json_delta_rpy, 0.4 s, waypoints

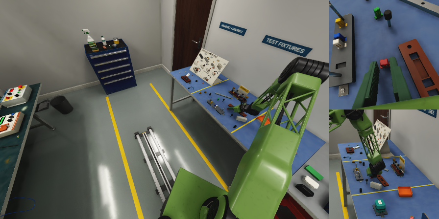R 989 -18 24, 43 59 -68, 81 -59 0, 22. Base. Camera 10 230 892, 58 29 -76, 45 -89 0

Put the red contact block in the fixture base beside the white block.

{"arm": {"position": {"x": 4.1, "y": 6.7, "z": -10.5}, "rotation": {"roll": 0.0, "pitch": -0.1, "yaw": 0.0}}, "base": {"forward": -0.1, "left": 0.0, "turn_left": 0.0}}
